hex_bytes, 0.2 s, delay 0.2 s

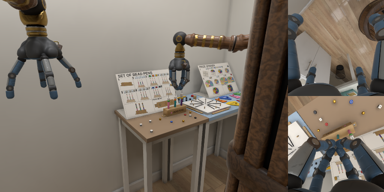R 208 239 989, 0 100 0, -75 0 66, 8, tips 0 -15 178, 13 0 178, 0 13 178, -15 0 178. L -359 135 587, 0 100 0, 79 0 62, 195, tips 0 110 179, 110 0 179, 0 -110 179, -110 0 179. Base. Camera 1225, -1 28 96, 100 2 0

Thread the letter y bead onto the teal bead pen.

7DE8837B47FA7EF976FFF800800800800800800800800800800800800800800800800800800000800800800800800800800800800800800800800800800
